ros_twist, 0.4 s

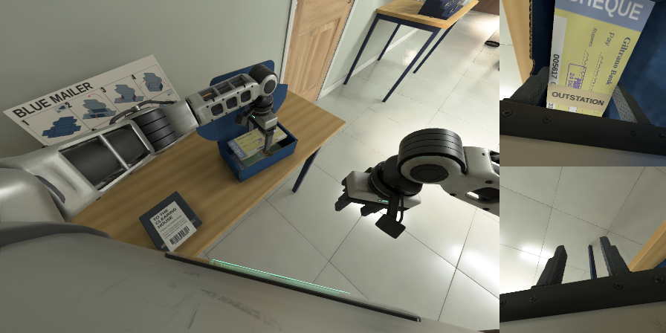R 300 -200 142, 0 0 -100, 0 100 0, 50. L 526 70 96, 0 0 -100, 70 72 0, 91. Base. Head 12 56. Camera 110 15 535, 55 12 -83, 21 -98 0

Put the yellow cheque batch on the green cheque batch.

right_twist: {linear: {x: 0.000, y: 0.000, z: 0.000}, angular: {x: 0.00, y: 0.00, z: 0.00}}
right_gripper: {position: 0.050}
left_twist: {linear: {x: 0.001, y: 0.000, z: -0.120}, angular: {x: 0.00, y: 0.00, z: 0.00}}
left_gripper: {position: 0.081}
cmd_vel: {linear: {x: 0.000, y: 0.000}, angular: {z: 0.000}}
head: {pan: 0.00, tilt: 0.00}
